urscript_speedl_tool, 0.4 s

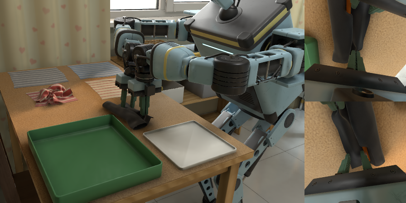R -72 489 1088, -11 99 -9, -85 -14 -51, 31. L -6 470 992, 1 100 -1, 86 0 51, 2. Base. Camera 506, 2 40 92, 100 -5 0

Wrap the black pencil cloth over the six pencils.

speedl(in_tool([0.000, 0.014, 0.002, 0.10, -0.01, 0.00]), a=5) # right
rq_move(165) # right
speedl(in_tool([0.000, 0.000, 0.000, 0.00, 0.00, 0.00]), a=5) # left
rq_move(245) # left
set_base([0.000, 0.000, 0.000])
